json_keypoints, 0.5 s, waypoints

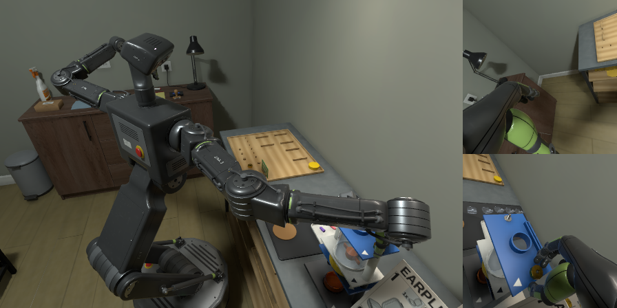R 118 -772 274, 1 3 -100, 100 3 1, 32, tips 14 23 124, 24 70 125, 6 71 125, -10 40 66, -21 39 60. L 312 481 386, 0 0 -100, -100 0 0, 96, tips 15 12 123, 21 -106 124, 4 -106 125, -13 -107 122, -28 -104 102. Base. Camera -416 -792 815, 61 57 -55, 67 -74 -3
{"right": {"points": [116.8, -775.4, 394.4, 92.3, -772.7, 274.1, 144.7, -771.4, 274.9], "thumb": [14.5, 23.1, 123.9], "index": [23.9, 70.5, 125.3], "middle": [6.1, 70.5, 125.1], "ring": [-9.9, 39.9, 66.0], "little": [-21.5, 38.9, 59.5]}, "left": {"points": [312.1, 481.4, 505.7, 254.2, 481.4, 385.7, 370.2, 481.4, 385.8], "thumb": [15.0, 12.0, 123.1], "index": [21.1, -105.7, 124.2], "middle": [4.0, -106.2, 125.3], "ring": [-12.5, -106.9, 121.5], "little": [-28.1, -104.4, 102.2]}, "base": [0.0, 0.0, 0.000]}

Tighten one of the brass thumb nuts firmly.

{"right": {"points": [116.4, -774.8, 394.3, 90.9, -773.2, 274.1, 143.4, -769.3, 274.5], "thumb": [15.0, 23.6, 123.9], "index": [23.9, 69.5, 125.3], "middle": [6.0, 69.5, 125.1], "ring": [-9.9, 40.0, 65.7], "little": [-21.3, 38.8, 59.6]}, "left": {"points": [311.3, 482.0, 505.8, 253.3, 481.9, 385.9, 369.3, 481.9, 385.8]}}
